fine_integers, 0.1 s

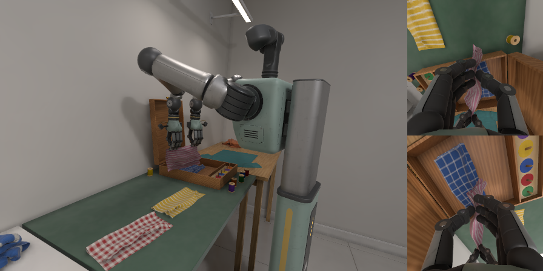R 497 -55 193, 0 1 -100, -100 9 0, 0, tips 0 -9 144, 23 7 147, 0 8 146, -23 8 146. L 510 102 193, 0 0 -100, 100 -9 0, 0, tips 0 9 144, 23 -7 146, 0 -8 145, -23 -5 147. Base. Camera -270 821 437, 61 -77 -16, -78 -63 5
49726,-5510,19300,-21087,23194,121,0,0,-860,14411,2303,667,14664,0,849,14553,-2303,837,14617,51028,10165,19262,-23213,-21130,68,0,0,940,14430,2303,-721,14639,0,-765,14510,-2303,-507,14657,0,0,0

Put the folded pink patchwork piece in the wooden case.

49731,-5439,19295,-21107,23214,81,0,0,-568,14324,2303,688,14675,0,239,14256,-2303,859,14621,51038,10243,19256,-23232,-21152,102,0,0,615,14305,2303,-727,14646,0,-229,14270,-2303,-512,14664,6,-241,-196
